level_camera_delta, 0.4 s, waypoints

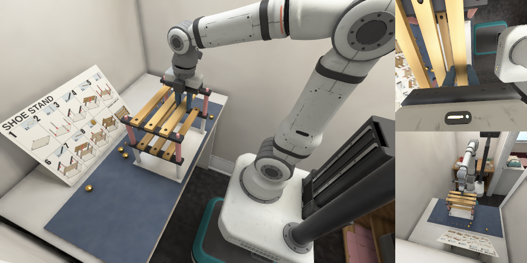R -23 431 518, -1 100 0, 93 1 -38, 27. Base. Camera 1572, 4 74 67, 100 -6 0

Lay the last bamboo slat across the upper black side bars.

R500500500499499499515 B500500500
